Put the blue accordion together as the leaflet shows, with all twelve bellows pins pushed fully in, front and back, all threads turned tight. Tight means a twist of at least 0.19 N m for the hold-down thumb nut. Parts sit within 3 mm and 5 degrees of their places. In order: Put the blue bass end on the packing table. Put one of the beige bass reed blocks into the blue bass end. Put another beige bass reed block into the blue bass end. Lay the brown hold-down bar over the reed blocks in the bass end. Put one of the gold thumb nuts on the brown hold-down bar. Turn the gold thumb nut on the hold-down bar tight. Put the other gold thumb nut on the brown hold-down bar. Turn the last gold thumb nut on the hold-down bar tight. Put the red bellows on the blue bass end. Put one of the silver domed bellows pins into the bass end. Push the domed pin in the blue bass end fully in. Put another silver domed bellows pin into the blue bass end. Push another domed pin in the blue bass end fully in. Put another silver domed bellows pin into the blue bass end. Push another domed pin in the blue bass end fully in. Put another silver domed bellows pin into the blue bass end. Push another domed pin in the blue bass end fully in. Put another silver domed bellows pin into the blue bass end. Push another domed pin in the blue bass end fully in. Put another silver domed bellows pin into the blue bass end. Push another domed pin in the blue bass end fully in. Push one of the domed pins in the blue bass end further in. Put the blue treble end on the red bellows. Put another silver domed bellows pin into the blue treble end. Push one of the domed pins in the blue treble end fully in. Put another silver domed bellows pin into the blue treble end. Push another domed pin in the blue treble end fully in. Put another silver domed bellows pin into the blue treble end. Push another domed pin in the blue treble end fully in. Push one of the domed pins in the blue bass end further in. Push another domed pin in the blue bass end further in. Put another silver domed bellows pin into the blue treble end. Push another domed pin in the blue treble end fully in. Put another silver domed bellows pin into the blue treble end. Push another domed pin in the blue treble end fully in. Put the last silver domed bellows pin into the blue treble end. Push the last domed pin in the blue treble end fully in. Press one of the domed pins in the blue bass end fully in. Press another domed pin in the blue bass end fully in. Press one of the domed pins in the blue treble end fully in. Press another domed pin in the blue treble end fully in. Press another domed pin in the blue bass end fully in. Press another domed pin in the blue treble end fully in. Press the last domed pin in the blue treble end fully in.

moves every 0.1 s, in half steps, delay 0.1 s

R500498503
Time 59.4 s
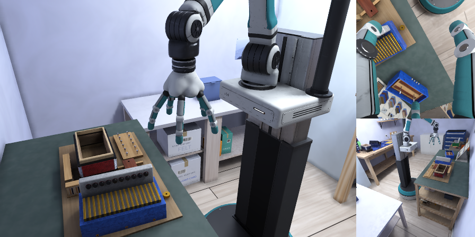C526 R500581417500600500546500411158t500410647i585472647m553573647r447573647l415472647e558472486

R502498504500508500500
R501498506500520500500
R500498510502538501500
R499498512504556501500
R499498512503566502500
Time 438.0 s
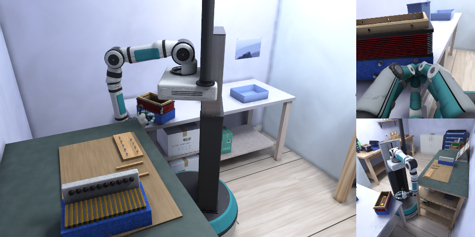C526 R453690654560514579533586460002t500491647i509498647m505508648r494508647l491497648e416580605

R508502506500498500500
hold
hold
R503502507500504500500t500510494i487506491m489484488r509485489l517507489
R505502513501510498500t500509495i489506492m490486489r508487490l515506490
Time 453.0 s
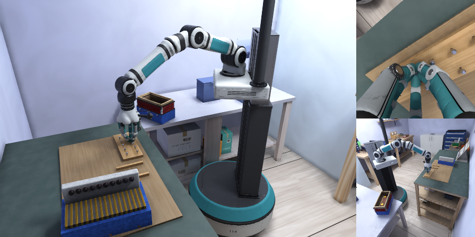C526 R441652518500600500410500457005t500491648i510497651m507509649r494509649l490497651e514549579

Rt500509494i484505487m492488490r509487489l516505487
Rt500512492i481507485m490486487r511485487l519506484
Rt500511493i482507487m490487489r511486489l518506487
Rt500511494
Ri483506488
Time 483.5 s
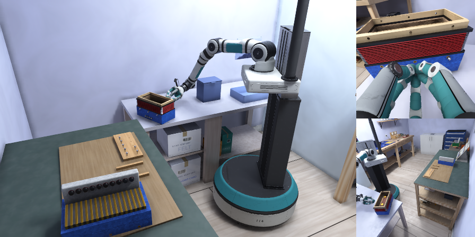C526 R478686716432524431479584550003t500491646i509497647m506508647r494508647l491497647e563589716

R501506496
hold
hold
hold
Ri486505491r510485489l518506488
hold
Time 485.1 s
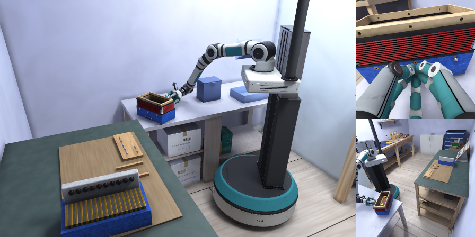C526 R474690712432520429476585546003t500491646i510497647m506508647r495508647l491497647e561596713

R494500491t500505497i492503496m495493496l511504493
R495500494
R496498495r505491494
R498498496
R499498494
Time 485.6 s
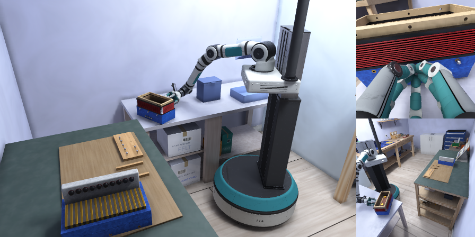C526 R472691710432519429476585546003t500490646i510497647m506508647r495508647l491497647e560598712

R499500494
hold
R500498497
hold
hold
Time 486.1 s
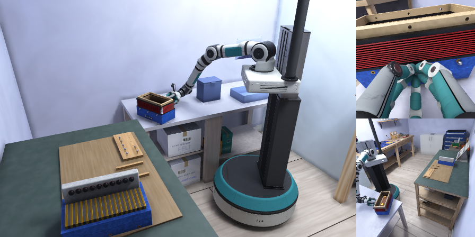C526 R471691709432519429476585546003t500490646i510497647m506508647r495508647l491497647e560598712

R501498496
R497500493
R494502491
R494502491
Rl510504493
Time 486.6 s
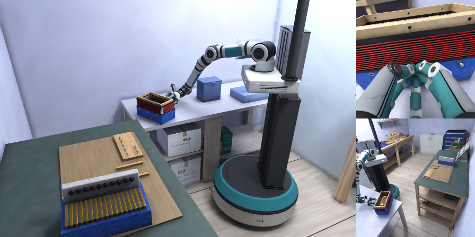C526 R470691708432519429476585546003t500491646i510497647m506508647r495508647l491497647e559598711

hold
hold
R501500498t500502499i496502498m498496498r503495497l505502497
R501502498t500499500i500500501m500499500r501500500l500500501
Ri501500500m500501500r500501500
R501502498m500501500r500501500l499500500
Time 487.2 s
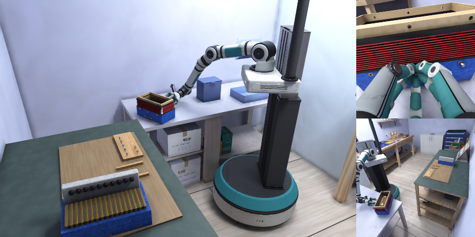C526 R470692708432519429476585546005t500489647i511497648m507509648r494509648l490497648e559599711

Rt500499499i501500499m501501499r499501499
R501500498t500499500i501500500l499500499
Rt500495500i505498499m503504499r497504499l495498499
R503498500t500495500i506498499r497504499l494498499
Rt500497500i505498499m502503500r498503500l496498499
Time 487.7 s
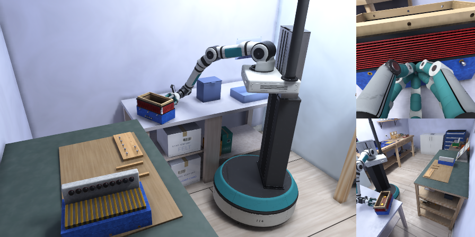C526 R470693708432519429476585546010t500487646i513496647m508511647r493511647l488496647e559600710

Ri502499500r499501500l498499500
Ri499500500
hold
R503498502
R510498510503500500500m499500500
R516498516504502498500
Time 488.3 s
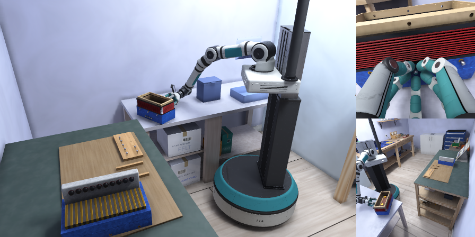C526 R471693708432520429476585547016t500484646i515495646m510513647r491513647l484495647e559600711

R511496520505502496500
R504496518505502496500
R494496515
R486496512501500498500
R485496504
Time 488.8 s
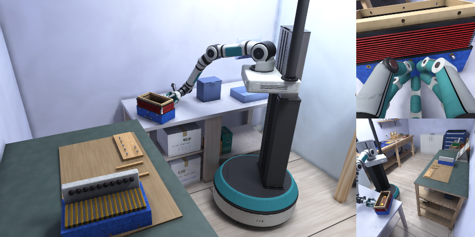C526 R471692713432524431479584550016t500484646i515495646m509513647r491513647l484495647e561599712

R487496494
R490494490
R493492493
R493494493
R494496491
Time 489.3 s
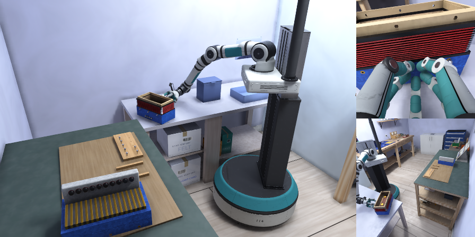C526 R468691712432524431479584550016t500484646i515495646m509513647r491513647l484495647e560599711

R496498492
hold
hold
R502498497
hold
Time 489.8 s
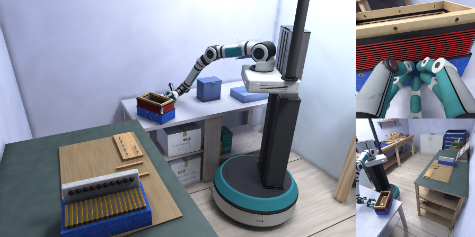C526 R467691711432524431479584550016t500484646i515495646m509513647r491513647l486495646e559599711

hold
R501498498
R503498500l497500502
R510494507
R519490518l497499502
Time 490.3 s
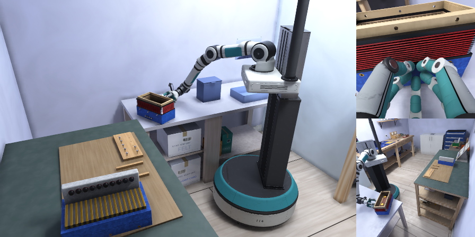C526 R468691712432524431479584550016t500484646i515495646m509513647r491513647l485495647e559598711

R531482529503500500500l499499500
R540470531504498498500l501500499
R539440511509490494500
R536416481515482489500
R534402453521476488500
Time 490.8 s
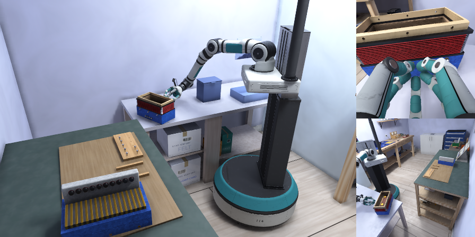C526 R477680715437531429479582554016t500484646i515495646m509513647r491513647l484495647e562581715

R537400431524470487500
R540402413527464490500
R547404399529460491500
R554412386532452493500
R557420378535446495500
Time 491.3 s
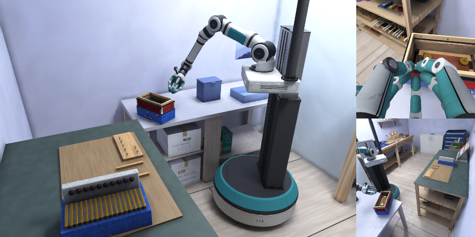C526 R489656692465555424467569565016t500484646i515495646m509513647r491513647l485495647e562543700

R552432375534440500500
R545444378533436502500
R532456383533434506500
R516466388532432510500
R498474388531430512500
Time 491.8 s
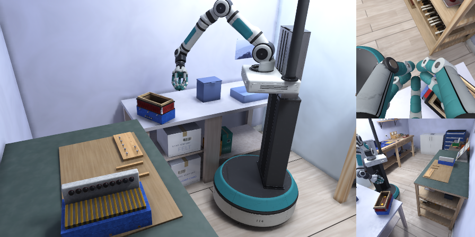C526 R499644664499575434434549557016t500484646i515495646m509513647r491513647l485495647e565525680

R484480388528432512500
R472486384526432516500
R461490379523432519500
R455494370522434521500
R454496362519438521500
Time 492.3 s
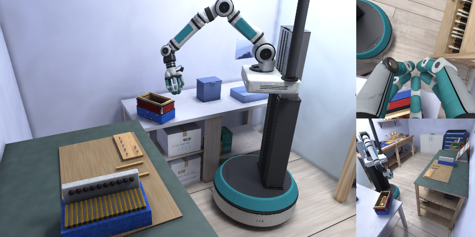C526 R492641634521590463405528514016t500484646i515495646m509513647r491513647l485495647e561522657

R455496355516440519500
R461500355513444519500
R468502352512450521500
R478502352511452520500
R487504349509456519500
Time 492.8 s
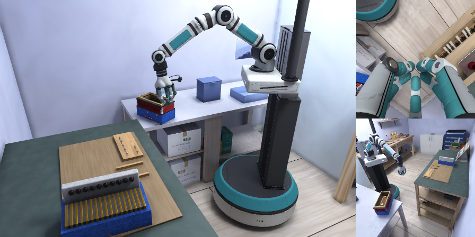C526 R480642591516598489408511462016t500484646i515495646m509513647r491513647l485495647e556533628

R496506350507458517500
R505506351506460516500
R514508353504462518500
R519506373503468517500
R520504406502476511500
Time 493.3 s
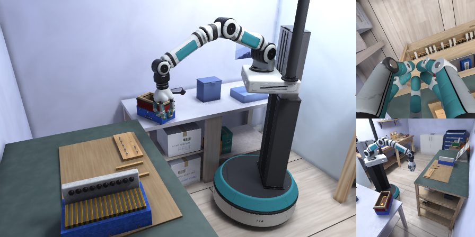C526 R480644555505600499425503434016t500484646i515495646m509513647r491513647l485495647e557544610

R514500446500486507500
R507500480499494504500
hold
hold
R503496502
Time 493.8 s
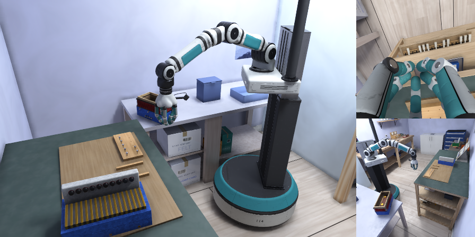C526 R482645545500600500431500427016t500484646i515495646m509513647r491513647l485495647e559549603

hold
B505503500
B513508500
B523514499
B532519499
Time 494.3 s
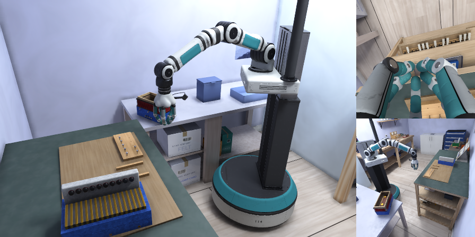C526 R479644544500600500431500428016t500484646i515495646m509513647r491513647l485495647e557548602

B539523499
B544526499
B548528499
B549528499
B549528499
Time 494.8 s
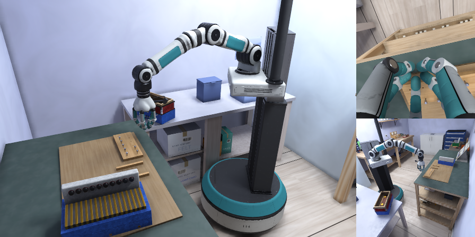C526 R451645532500600500431500428016t500484646i515495646m509513647r491513647l485495647e529548590

B546527499
B541524499
B535520499
B527516499
B518511500
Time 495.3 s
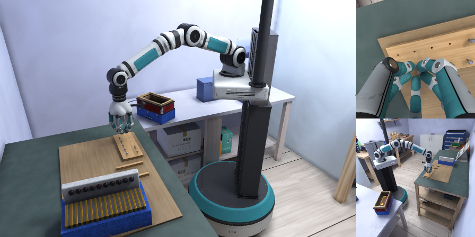C526 R429645523500600500431500428016t500484646i515495646m509513647r491513647l485495647e507548581

B508505500
hold
hold
hold
hold
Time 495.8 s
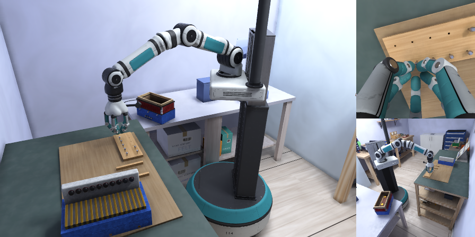C526 R428644523500600500431500428016t500484646i515495646m509513647r491513647l485495647e505548580

hold
hold
hold
R503512502
R502526501
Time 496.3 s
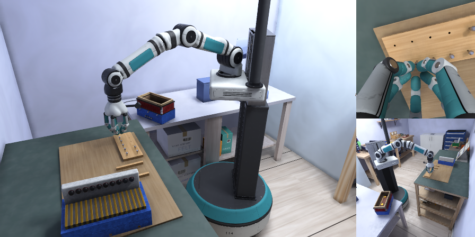C526 R427645522500600500431500428016t500484646i515495646m509513647r491513647l485495647e505548580

R500530503
R500524503
R503514502
R503508502
hold
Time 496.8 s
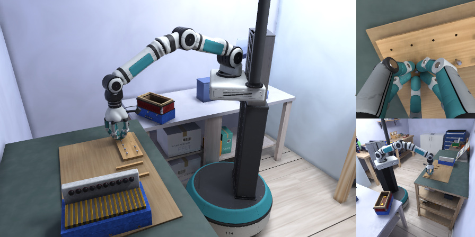C526 R427651522500600500431500428016t500484646i515495646m509513647r491513647l485495647e504552579

hold
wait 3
R505496503
hold
hold
hold
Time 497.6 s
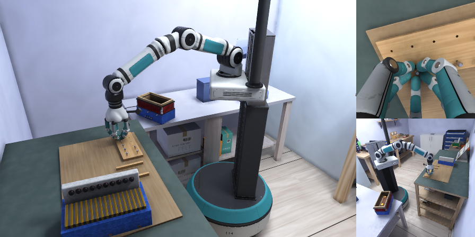C526 R427652523500600500431500428016t500484646i515495646m509513647r491513647l485495647e504551579

R502498501
R500498500
hold
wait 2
Rt500503500i497501500m498496500r502497500l503501500
R503498502t500504500i496501500m497495500r503496500l505501500
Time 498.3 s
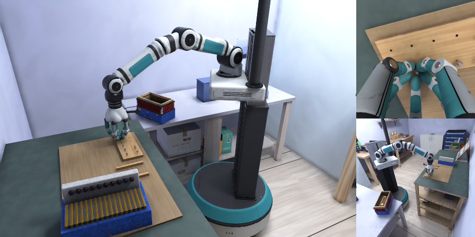C526 R427652523500600500431500428016t500484646i515495646m509513647r491513647l485495647e504552579

Rt500504500i496501500r503496500
Rt500505500i495501500m496495499r503495500l505502500
Rt500505500i495502500m499498499r503495500l506502500
Rt500505500i500500499m499499499r504494500l506502499
Rt500500499r505493501l508503501
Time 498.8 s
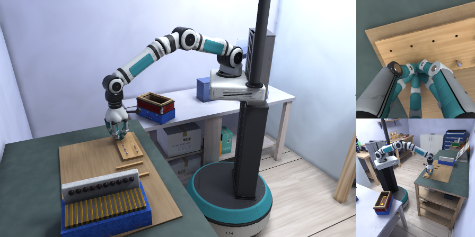C526 R427652522500600500431500428006t500489648i511496648m507510648r494509649l489497649e504552579

Rt500505497i493502496m494492496r505493495l508503495
Rt500509494i487504493m492488492r508488489l513504490
Rm491488492l513504488
Rr507490491l510503492
hold
